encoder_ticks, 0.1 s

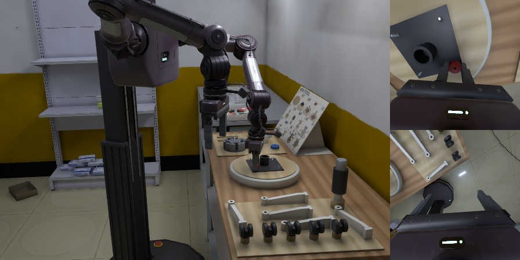R joints -43 126 31 112 -64 17 139, 442 -322 337, 0 0 -100, 0 -100 0, 110. L joints 78 22 -124 80 -50 -5 -24, 453 133 68, -1 0 -100, 10 -99 0, 29. Torso joints 849. Base. Camera 797 -1302 693, -38 88 -30, 92 39 -3
1555,3485,2405,3322,1322,2241,3626,110,2930,2302,635,2962,1477,1990,1770,29,849,0,0,2048

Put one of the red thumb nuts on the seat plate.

1554,3485,2405,3322,1323,2241,3626,110,2927,2303,636,2964,1480,1981,1462,0,850,0,0,2048
